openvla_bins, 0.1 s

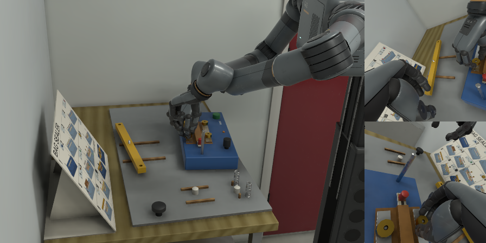R 25 38 1638, -3 90 44, -56 35 -75, 18, tips 18 28 123, 25 62 124, 6 63 125, -14 43 57. L 8 10 1426, -3 90 44, 84 26 -48, 28, tips 17 -24 124, 26 -69 124, 6 -69 124, -13 -40 67. Base. Camera 840, 3 -90 -44

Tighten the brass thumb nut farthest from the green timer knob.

128 127 128 129 92 110 51 127 127 128 128 129 128 128 129 128 128 128 128 128 128 128 128 128 128 75 128 128 128 128 128 128 128 128 128 128 128 128 128 128 128
